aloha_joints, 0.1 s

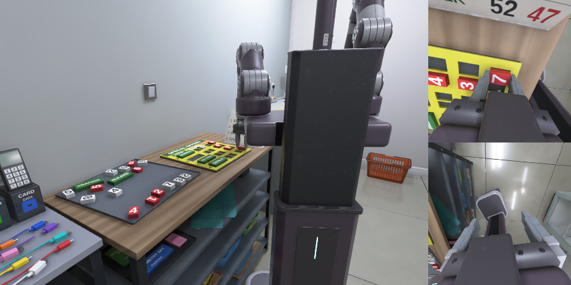R joints 10 -5 29 129 0 27 2, 293 -231 239, 0 0 -100, -21 -98 0, 94. L joints 4 46 32 83 0 19 -33, 456 217 37, 0 0 -100, -49 -87 0, 42. Torso joints 825. Base. Camera -842 252 457, 95 9 -30, 9 -100 -2
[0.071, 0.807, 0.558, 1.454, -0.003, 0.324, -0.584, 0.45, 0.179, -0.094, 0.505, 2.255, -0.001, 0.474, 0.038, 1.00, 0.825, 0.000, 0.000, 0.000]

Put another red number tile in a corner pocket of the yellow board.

[0.071, 0.823, 0.560, 1.445, -0.004, 0.314, -0.584, 0.33, 0.179, -0.094, 0.505, 2.255, -0.001, 0.474, 0.038, 1.00, 0.825, 0.000, 0.000, 0.000]
